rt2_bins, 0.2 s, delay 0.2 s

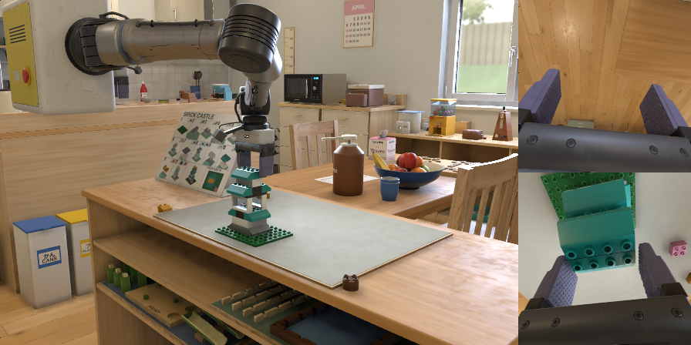R 360 -354 172, 0 0 -100, -6 100 0, 73. L 372 525 334, 0 0 -100, 0 -100 0, 94. Base. Camera -397 -1330 413, 61 77 -20, 78 -62 -1

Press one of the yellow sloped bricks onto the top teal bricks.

0 126 144 146 128 121 98 129 128 128 128 128 128 128 0 128 128 128
